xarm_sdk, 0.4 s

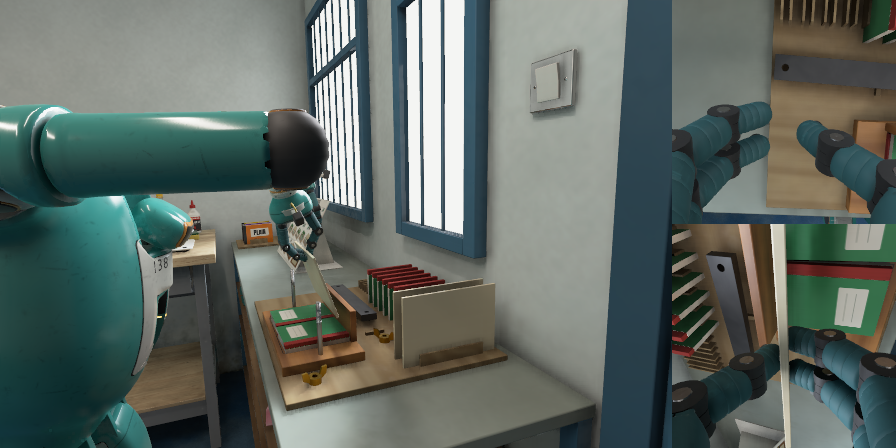R 418 83 210, 27 29 -92, -95 -5 -30, 0, tips 0 -8 145, 12 8 146, -12 8 146. L 503 363 241, 27 1 -96, 5 -100 0, 15, tips 0 17 145, 12 -15 146, -12 -16 147. Base. Camera 286 -734 392, 24 96 -15, 97 -25 -4
right.set_servo_cartesian([418.1, 82.7, 210.5, -161.8, 15.2, -82.0])
right.set_gripper_position(0)
right.move_thumb(0.0, -7.9, 144.9)
right.move_index(11.5, 7.8, 146.2)
right.move_middle(-11.5, 7.5, 146.3)
left.set_servo_cartesian([503.0, 363.2, 240.8, 179.9, -15.4, 3.0])
left.set_gripper_position(104)
left.move_thumb(0.0, 16.6, 145.1)
left.move_index(11.5, -15.5, 146.2)
left.move_middle(-11.5, -16.3, 146.7)
base.move(0.0, 0.0, 0.0)

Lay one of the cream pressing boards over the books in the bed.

right.set_servo_cartesian([426.7, 78.0, 198.6, -162.1, 15.7, -81.4])
right.move_thumb(0.0, 20.4, 127.2)
right.move_index(11.5, -14.2, 134.3)
right.move_middle(-11.5, -14.4, 134.5)
left.set_servo_cartesian([503.0, 363.2, 240.6, 179.9, -15.4, 3.0])
left.set_gripper_position(106)
left.move_thumb(0.0, 16.9, 145.2)
left.move_index(11.5, -16.1, 146.1)
left.move_middle(-11.5, -16.3, 146.2)
